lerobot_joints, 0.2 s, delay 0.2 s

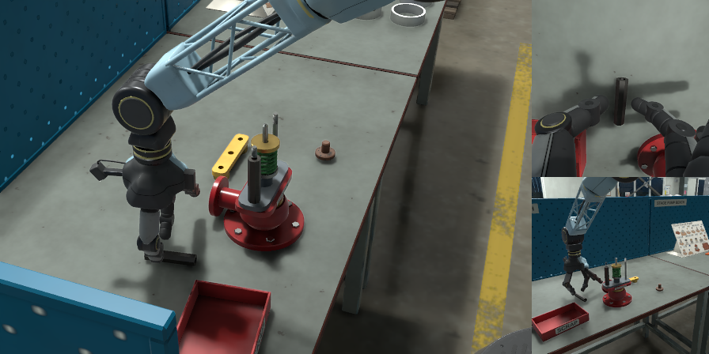R joints -44 84 -32 56 44 50 82, 807 415 51, 1 1 -100, 28 -96 0, 32, tips 0 -29 176, 30 124 157, 0 27 179, -30 125 157. Torso joints 752. Camera 277 1169 881, 32 -72 -61, -91 -42 1
{"j1.pos": -43.5, "j2.pos": 83.6, "j3.pos": -32.3, "j4.pos": 56.1, "j5.pos": 43.8, "j6.pos": 50.2, "j7.pos": 82.0, "grip.pos": 21, "thumb_x.pos": 0.0, "thumb_y.pos": -29.2, "thumb_z.pos": 176.1, "index_x.pos": 30.3, "index_y.pos": 124.3, "index_z.pos": 156.8, "middle_x.pos": 0.0, "middle_y.pos": 26.5, "middle_z.pos": 178.5, "ring_x.pos": -30.3, "ring_y.pos": 124.6, "ring_z.pos": 157.1, "t1.pos": 751.9}

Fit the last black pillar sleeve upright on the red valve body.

{"j1.pos": -43.1, "j2.pos": 86.0, "j3.pos": -32.0, "j4.pos": 54.1, "j5.pos": 44.0, "j6.pos": 49.6, "j7.pos": 83.8, "grip.pos": 14, "thumb_x.pos": 0.0, "thumb_y.pos": -23.2, "thumb_z.pos": 176.1, "index_x.pos": 30.3, "index_y.pos": 124.7, "index_z.pos": 156.6, "middle_x.pos": 0.0, "middle_y.pos": 20.5, "middle_z.pos": 178.5, "ring_x.pos": -30.3, "ring_y.pos": 124.6, "ring_z.pos": 157.2, "t1.pos": 752.0}
